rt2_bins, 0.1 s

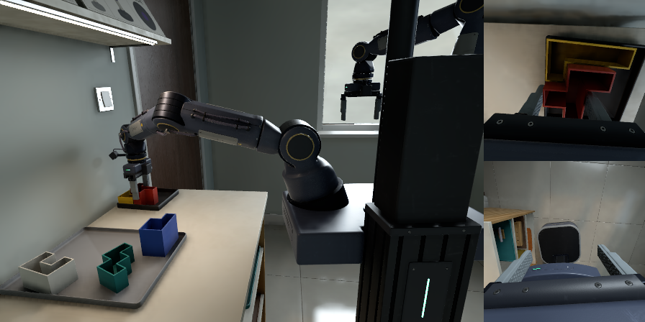R 368 -84 298, 0 0 -100, 0 -100 0, 110. L 292 734 52, 0 0 -100, 98 -21 0, 62. Base. Camera -675 338 431, 96 2 -27, 1 -100 -3

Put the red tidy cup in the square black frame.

0 128 128 128 128 128 128 0 128 128 128 128 128 128 87 128 128 128
